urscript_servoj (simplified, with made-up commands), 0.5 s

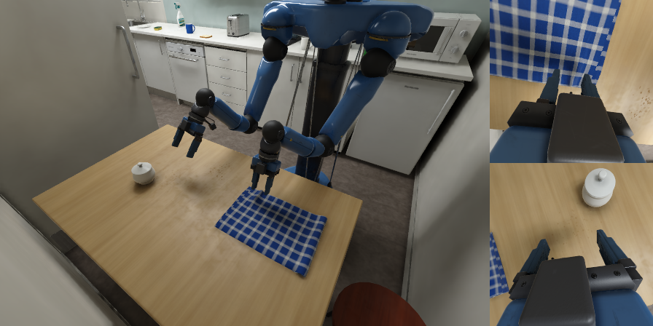R joints 12 23 116 0 -100 -2, 620 -331 870, 61 -13 -78, -18 -98 2, 94. L joints -26 27 100 -9 -110 23, 574 11 793, 31 0 -95, 2 -100 0, 44. Torso joints 486. Camera 1093 292 1402, -64 -43 -64, -55 83 -1
right: servoj([0.2096, 0.3984, 2.0212, -0.0022, -1.7402, -0.0326])
right: rq_move(0)
left: servoj([-0.4520, 0.4658, 1.7539, -0.1522, -1.9278, 0.3947])
left: rq_move(136)
set_torso([0.486])

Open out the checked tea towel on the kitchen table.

right: servoj([0.0238, 0.2440, 2.2236, -0.0098, -1.8885, -0.0154])
left: servoj([-0.4784, 0.4509, 1.7697, -0.1590, -1.9329, 0.4172])
